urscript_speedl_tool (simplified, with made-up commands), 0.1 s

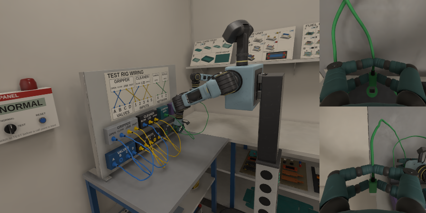R 277 333 1410, 0 100 0, -61 0 -80, 0, tips 19 -5 106, 19 5 106, -19 13 107, -19 -12 107. L 103 540 1300, -11 99 8, -59 0 -81, 0, tips 19 6 107, 19 -5 106, -19 -12 107, -19 13 107. Base. Camera 602, -2 23 97, 100 8 0

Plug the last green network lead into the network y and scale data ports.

right: speedl(in_tool([0.000, 0.000, 0.000, 0.00, 0.00, 0.00]), a=5)
right: rq_move(255)
right: set_thumb([0.000, 0.000, 0.000])
right: set_index([0.000, 0.000, 0.000])
right: set_middle([0.000, 0.000, 0.000])
right: set_ring([0.000, 0.000, 0.000])
left: speedl(in_tool([-0.023, -0.004, 0.007, 0.00, 0.00, 0.00]), a=5)
left: rq_move(255)
left: set_thumb([0.000, 0.000, 0.000])
left: set_index([0.000, 0.000, 0.000])
left: set_middle([0.000, 0.000, 0.000])
left: set_ring([0.000, 0.000, 0.000])
set_base([0.000, 0.000, 0.00])
